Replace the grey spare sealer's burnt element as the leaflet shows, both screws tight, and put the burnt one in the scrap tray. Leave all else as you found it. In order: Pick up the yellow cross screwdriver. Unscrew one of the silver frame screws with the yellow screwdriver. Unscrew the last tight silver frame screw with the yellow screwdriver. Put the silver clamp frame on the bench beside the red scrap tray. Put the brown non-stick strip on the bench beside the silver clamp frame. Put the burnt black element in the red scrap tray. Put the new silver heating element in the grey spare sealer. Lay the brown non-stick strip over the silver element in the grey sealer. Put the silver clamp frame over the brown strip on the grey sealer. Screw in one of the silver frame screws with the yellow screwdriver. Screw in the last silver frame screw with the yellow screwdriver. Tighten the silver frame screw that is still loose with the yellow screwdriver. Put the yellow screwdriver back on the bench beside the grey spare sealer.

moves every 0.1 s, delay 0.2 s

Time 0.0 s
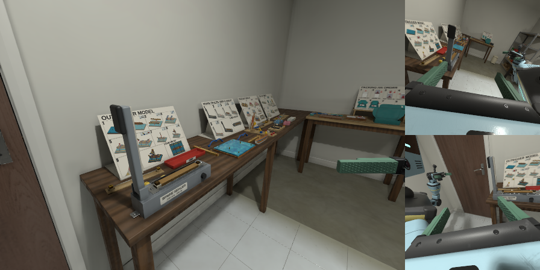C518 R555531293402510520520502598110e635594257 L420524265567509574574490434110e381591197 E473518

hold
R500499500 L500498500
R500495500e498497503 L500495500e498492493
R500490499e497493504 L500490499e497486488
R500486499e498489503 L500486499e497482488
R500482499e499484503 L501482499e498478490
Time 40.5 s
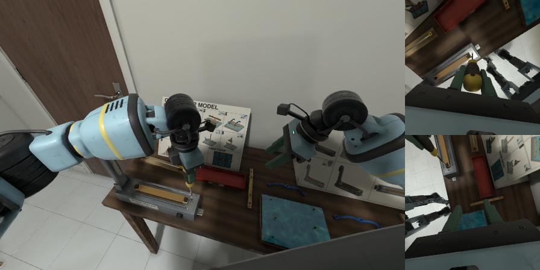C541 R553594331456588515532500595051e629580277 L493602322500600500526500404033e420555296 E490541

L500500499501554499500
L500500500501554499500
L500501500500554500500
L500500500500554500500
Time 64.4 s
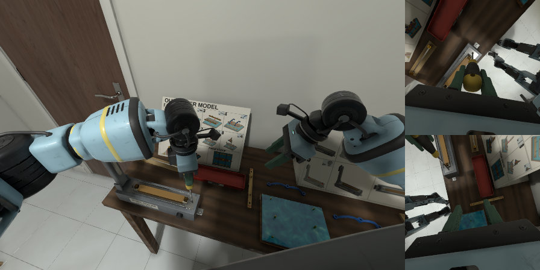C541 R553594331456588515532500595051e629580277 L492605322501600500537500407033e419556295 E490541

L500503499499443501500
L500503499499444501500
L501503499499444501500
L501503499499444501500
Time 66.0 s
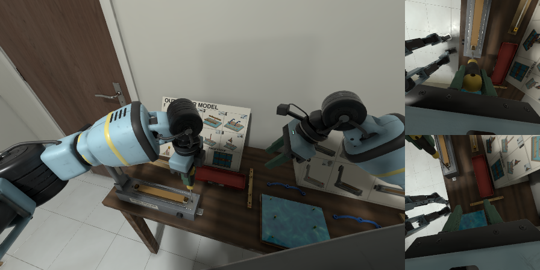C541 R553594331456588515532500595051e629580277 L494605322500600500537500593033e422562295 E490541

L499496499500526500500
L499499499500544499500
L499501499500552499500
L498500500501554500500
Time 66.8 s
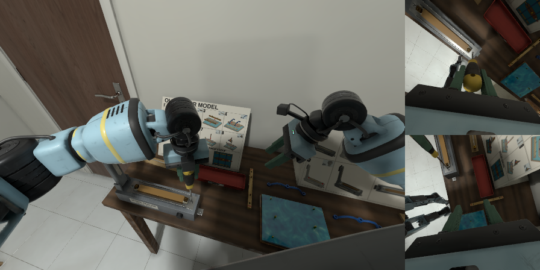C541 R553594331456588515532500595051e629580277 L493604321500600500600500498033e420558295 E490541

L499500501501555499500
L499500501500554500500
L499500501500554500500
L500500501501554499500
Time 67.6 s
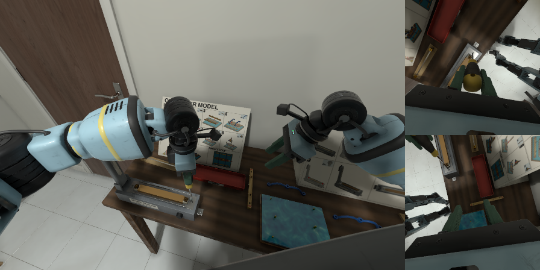C541 R553594331456588515532500595051e629580277 L492604322500600500490500400033e419555295 E490541

L501500501500555499500
L501500501501555499500
L501499501501554500500
L502499500501554500500
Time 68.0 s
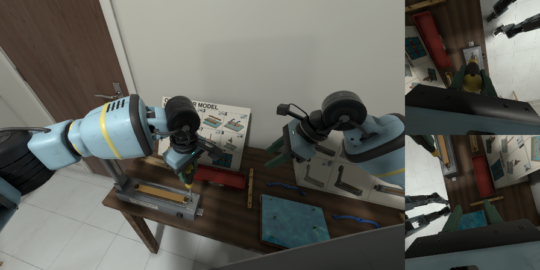C541 R553594331456588515532500595051e629580277 L493604323500600500420500440033e420553296 E490541

L502500500500555500500
L502500500500555500500
L501500500501555499500
L501500499501550499500
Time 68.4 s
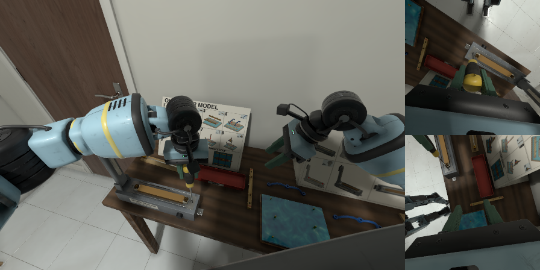C541 R553594331456588515532500595051e629580277 L493604323500600500402500519033e421552296 E490541

L500503499500532500500
L501505499500508501500
L500504500500479500500
L499503501500456500500
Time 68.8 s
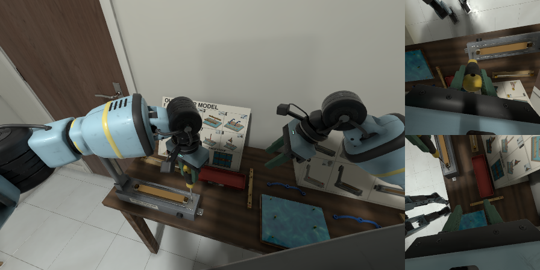C541 R553594331456588515532500595051e629580277 L494605323500600500421500561033e421552296 E490541

L498503501499446500500
L498502501499444500500
L498502500500444500500
L498502500500444501500
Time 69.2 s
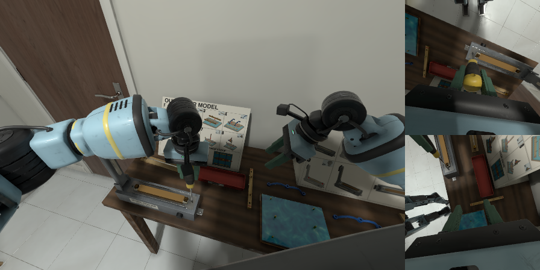C541 R553595331456588515532500595051e629581277 L493605323500600500400500492033e420553296 E490541

L498502500500443501500
L498502500500444501500
L498503499500444501500
L499503499500445501500
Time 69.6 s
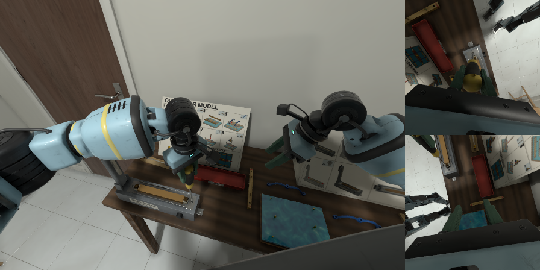C541 R553594331456588515532500595051e629581277 L493605323500600500439500421033e420554296 E490541

L499503499499444501500
L499503499499444501500
L499502499499443501500
L499502498499444501500
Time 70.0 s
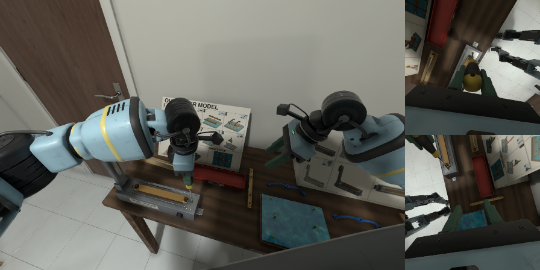C541 R553594331456588515532500595051e629580277 L492605322500600500517500401033e420556295 E490541

L500502498500443501500
L500502499499444501500
L500502499499444500500
L500502499499444501500
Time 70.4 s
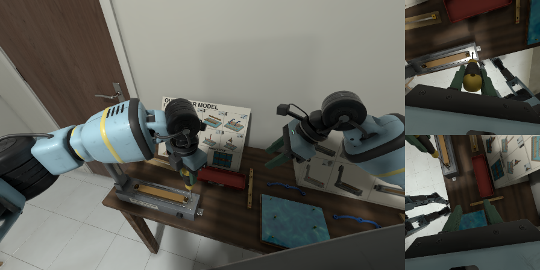C541 R553594331456588515532500595051e629581277 L493605322500600500585500447033e420558295 E490541

L501502499499443501500
L501502500499444501500
L501501500499444501500e503510500
L501499500499444500500
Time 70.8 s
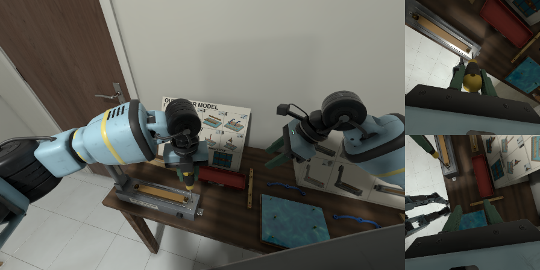C541 R553594331456588515532500595051e629580277 L493605321500600500596500527033e420560295 E490541

L501492501499444500500
L501486501499448501500
L500489501500468501500
L500497500500489500500
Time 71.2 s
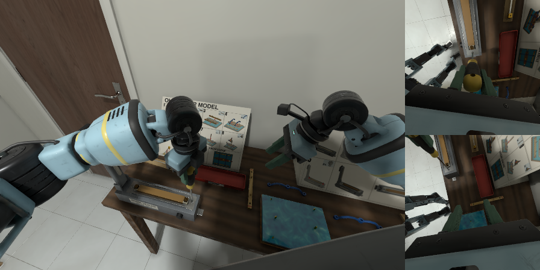C541 R553594331456588515532500595051e629580276 L494602321500600500546500589033e422561295 E490541

L500500500
hold
L499497501
L496487501e495483501
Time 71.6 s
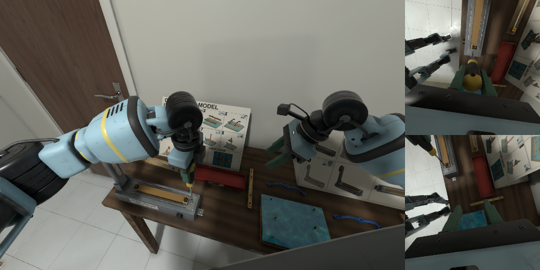C541 R553594331456588515532500595051e629580276 L494601321500600500537500593033e422561295 E490541

L492478502500504500500e491467501
L489480503500522500500e490468500
L487490503499541501500e491483499
L484497504499550502500
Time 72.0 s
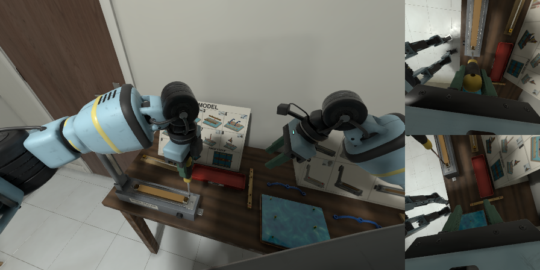C541 R553594331456588515532500595051e629580277 L491594323500600500550500587033e419551296 E490541

L481498505500553502500
L480498505500553501500
L479500504499553501500
L479501505499553502500
